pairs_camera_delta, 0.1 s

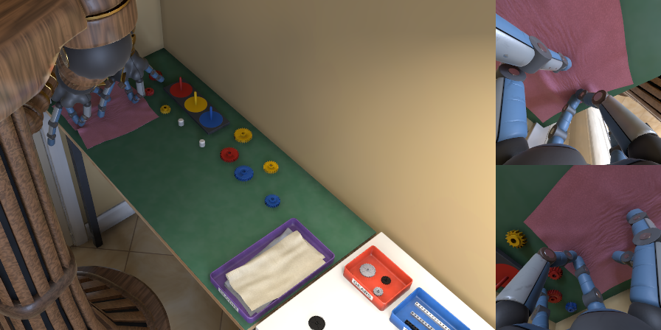R -379 -224 2174, -3 66 75, -70 -55 46, 0, tips 0 -17 178, 120 0 175, 1 -3 178, -123 0 175. L -528 -140 2094, -3 66 75, 80 47 -37, 0, tips 0 6 179, 124 0 173, -1 -8 179, -116 0 177. Base. Camera 2297, 3 -66 -75

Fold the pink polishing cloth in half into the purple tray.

R: position x=+0 y=-3 z=-3 rotation rx=+0.1 ry=-0.1 rz=+0.0 thumb thumb_x=+0 thumb_y=+11 thumb_z=-6 index index_x=-3 index_y=+0 index_z=+1 middle middle_x=+0 middle_y=-15 middle_z=-9 ring ring_x=-5 ring_y=+0 ring_z=-4 | L: position x=+0 y=-1 z=-2 rotation rx=-0.4 ry=+0.3 rz=-0.3 thumb thumb_x=+0 thumb_y=-14 thumb_z=-8 index index_x=-3 index_y=+0 index_z=+1 middle middle_x=+1 middle_y=+20 middle_z=-12 ring ring_x=+0 ring_y=+0 ring_z=+0 | base forward=+0 left=+0 turn_left=+0.0
